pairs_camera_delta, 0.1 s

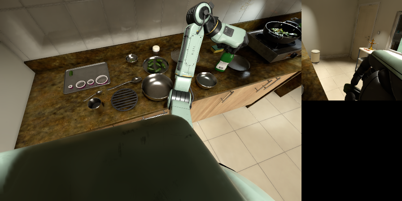R 395 -258 584, 47 21 86, 81 29 -51, 9, tips 23 36 129, 24 75 131, 9 54 76, -13 52 67. Base. Head 76 58. Camera 1526, 0 -53 -85

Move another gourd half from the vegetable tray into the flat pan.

position x=+0 y=+0 z=+0 grip=-9 thumb thumb_x=+0 thumb_y=+5 thumb_z=-3 index index_x=+1 index_y=-5 index_z=-2 middle middle_x=+0 middle_y=+0 middle_z=+0 ring ring_x=+0 ring_y=-1 ring_z=+0 | base forward=+43 left=+0 turn_left=+0.3
